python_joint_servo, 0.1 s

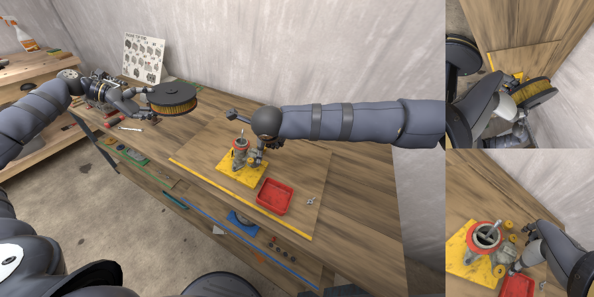R joints 103 17 -106 104 63 -86 108, 540 -26 123, 0 0 -100, 95 -32 0, 64, tips 10 -6 124, 15 103 125, 7 44 74, -10 40 66, -21 39 60. L joints 62 73 -52 77 139 -77 107, 566 364 256, 33 -93 17, -6 16 99, 42, tips 15 -19 124, 21 -76 125, 4 -76 125, -13 -75 122, -27 -72 109. Torso joints 647. Base. Camera 130 19 539, 67 17 -72, 24 -97 0
right.servo_j([1.793, 0.298, -1.846, 1.812, 1.106, -1.505, 1.893])
right.gripper.move(0.064)
right.move_thumb(0.010, -0.006, 0.124)
right.move_index(0.015, 0.103, 0.125)
right.move_middle(0.007, 0.044, 0.074)
right.move_ring(-0.010, 0.040, 0.066)
right.move_little(-0.021, 0.039, 0.060)
left.servo_j([1.075, 1.278, -0.906, 1.338, 2.424, -1.338, 1.864])
left.gripper.move(0.042)
left.move_thumb(0.015, -0.019, 0.124)
left.move_index(0.021, -0.076, 0.125)
left.move_middle(0.004, -0.076, 0.125)
left.move_ring(-0.013, -0.075, 0.122)
left.move_little(-0.027, -0.072, 0.109)
torso.move(0.647)
base.move(0.000, 0.000, 0.000)

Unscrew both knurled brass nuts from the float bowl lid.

right.servo_j([1.796, 0.315, -1.846, 1.845, 1.101, -1.514, 1.907])
right.gripper.move(0.065)
right.move_thumb(0.014, -0.007, 0.124)
right.move_index(0.015, 0.102, 0.125)
left.servo_j([1.070, 1.282, -0.903, 1.340, 2.434, -1.336, 1.859])
left.gripper.move(0.027)
left.move_thumb(0.015, -0.041, 0.119)
left.move_index(0.021, -0.063, 0.123)
left.move_middle(0.004, -0.068, 0.123)
left.move_ring(-0.012, -0.072, 0.121)
left.move_little(-0.027, -0.071, 0.109)
